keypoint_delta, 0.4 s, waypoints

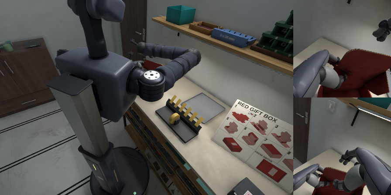R 19 502 1018, -8 91 41, 63 -27 72, 51, tips 15 14 124, 24 79 125, 6 80 125, -10 40 66, -21 39 59. L 19 631 1055, 77 52 -36, -43 0 -90, 3, tips 14 -36 123, 21 -53 123, 5 -55 124, -10 -43 56, -22 -42 51. Base. Camera 807, 2 67 74, 100 -2 0

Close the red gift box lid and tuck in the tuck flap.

R530531529482494477448519462t500507500i500490500m500489500r499500500l500500500 L501501500501501504497501496t510470486i499512495m500518489r500500501l500500500 B500500500
